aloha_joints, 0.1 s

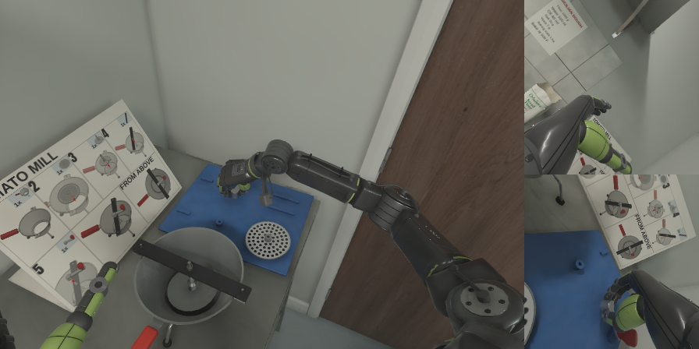R joints 55 53 -43 80 58 -62 -19, 616 -395 45, 18 -29 -94, 87 50 1, 14, tips 16 30 124, 24 59 125, 6 59 126, -9 40 61, -20 39 55. L joints 58 30 -30 135 9 -78 131, 497 96 413, 64 -76 12, -75 -65 -10, 96, tips 15 12 123, 21 -106 124, 4 -106 125, -13 -107 122, -28 -104 102. Torso joints 428. Camera 239 135 727, 35 -64 -68, -84 -54 7
[1.015, 0.521, -0.522, 2.356, 0.162, -1.356, 2.295, 1.00, 0.015, 0.012, 0.123, 0.021, -0.106, 0.124, 0.004, -0.106, 0.125, -0.013, -0.107, 0.122, -0.028, -0.104, 0.102, 0.966, 0.923, -0.748, 1.405, 1.020, -1.084, -0.332, 0.14, 0.016, 0.030, 0.124, 0.024, 0.059, 0.125, 0.006, 0.059, 0.126, -0.009, 0.040, 0.061, -0.020, 0.039, 0.055, 0.428]

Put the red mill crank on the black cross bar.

[1.015, 0.521, -0.522, 2.356, 0.162, -1.356, 2.295, 1.00, 0.015, 0.012, 0.123, 0.021, -0.106, 0.124, 0.004, -0.106, 0.125, -0.013, -0.107, 0.122, -0.028, -0.104, 0.102, 0.999, 0.925, -0.741, 1.413, 1.028, -1.126, -0.332, 0.00, 0.017, 0.047, 0.119, 0.022, 0.053, 0.123, 0.006, 0.049, 0.121, -0.010, 0.040, 0.059, -0.021, 0.039, 0.053, 0.428]
